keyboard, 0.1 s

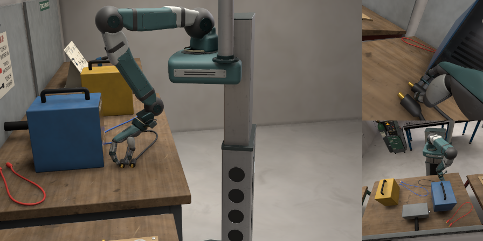R -236 638 1420, -5 96 -27, -99 -9 -14, 16, tips 15 33 123, 22 64 125, 5 64 125. Base. Camera 1507, -1 32 95, 100 3 0

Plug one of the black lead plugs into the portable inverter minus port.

> x15
